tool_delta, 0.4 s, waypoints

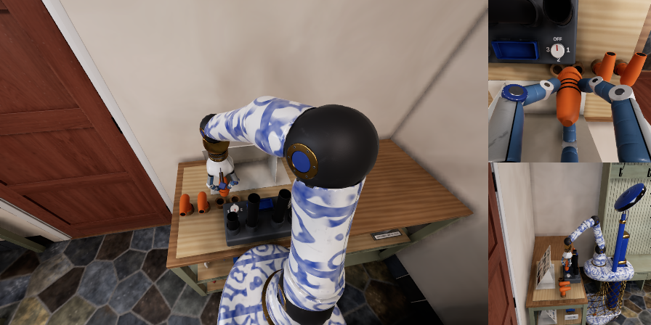R -76 534 395, 1 100 2, -94 0 34, 27, tips 0 -22 146, 18 10 145, -19 11 146. Base. Camera 779, 0 73 69, 100 0 0

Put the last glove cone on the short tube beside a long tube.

R556450473501501533486t500515493i484491490m518488489 B500500500
